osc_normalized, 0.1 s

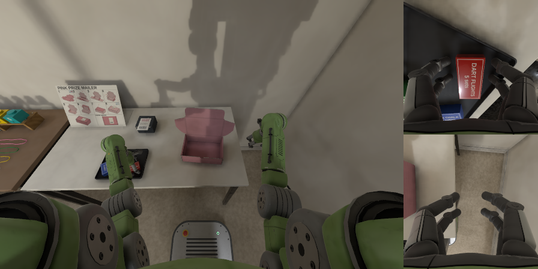R 552 -318 140, 26 -8 -96, 8 -99 10, 40, tips 18 -28 146, 18 28 147, -18 28 147, -18 -28 146. L 457 412 20, 0 0 -100, -91 -41 0, 74, tips 18 45 146, 18 -45 146, -18 -45 147, -18 45 147. Base. Head 0 52. Camera 108 0 791, 61 0 -79, 0 -100 0

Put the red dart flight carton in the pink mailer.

[0.000, 0.000, 0.000, 0.000, 0.000, 0.000, 0.37, 0.000, 0.000, 0.000, 0.000, 0.000, 0.000, 0.000, 0.000, 0.000, 0.000, 0.000, 0.000, 0.000, 0.000, 0.000, 0.000, 0.000, 0.000, -0.07, 0.000, -0.015, 0.000, 0.000, 0.016, 0.000, 0.000, 0.017, 0.000, 0.000, -0.015, 0.000, 0.000, 0.000, 0.000, 0.000, 0.000]
